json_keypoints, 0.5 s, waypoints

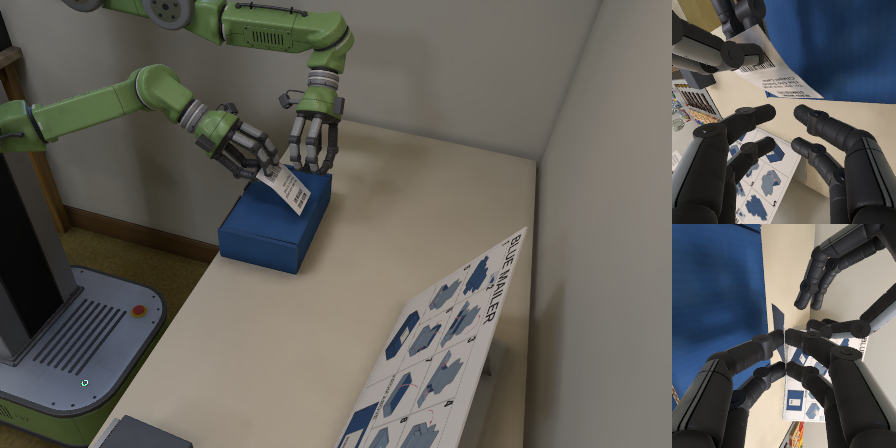R 585 84 165, 87 3 -50, 50 2 87, 0, tips 18 -5 145, 18 7 146, -18 7 146, -18 -4 146. L 664 113 171, 10 -64 -76, 26 75 -60, 16, tips 19 16 147, 18 -16 146, -18 -16 147, -18 16 147. Base. Camera 931 -711 802, -18 72 -67, 95 30 6
{"right": {"points": [480.8, 80.1, 224.6, 579.8, 83.4, 155.9, 589.7, 83.8, 173.3], "thumb": [18.4, -4.7, 145.4], "index": [18.4, 6.8, 146.1], "middle": [-18.4, 7.5, 146.1], "ring": [-18.4, -3.9, 145.8]}, "left": {"points": [651.8, 190.3, 262.6, 668.5, 127.0, 160.4, 659.0, 99.7, 182.2], "thumb": [18.8, 16.3, 146.6], "index": [18.4, -15.8, 146.2], "middle": [-18.4, -16.1, 146.8], "ring": [-18.4, 15.6, 146.8]}, "base": [0.0, 0.0, 0.000]}

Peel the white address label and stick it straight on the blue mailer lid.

{"right": {"points": [474.1, 79.7, 190.7, 571.1, 83.2, 119.5, 581.6, 83.5, 136.5], "thumb": [18.4, 3.5, 141.4], "index": [18.4, -7.7, 138.9], "middle": [-18.4, -7.7, 138.8], "ring": [-18.4, 10.8, 138.0]}, "left": {"points": [651.6, 190.4, 262.7, 668.3, 127.4, 160.3, 658.8, 99.8, 182.3], "thumb": [18.8, 16.5, 146.7], "index": [18.4, -16.1, 146.3], "middle": [-18.4, -16.4, 146.9], "ring": [-18.4, 15.5, 147.0]}, "base": [-0.1, -0.1, 0.000]}
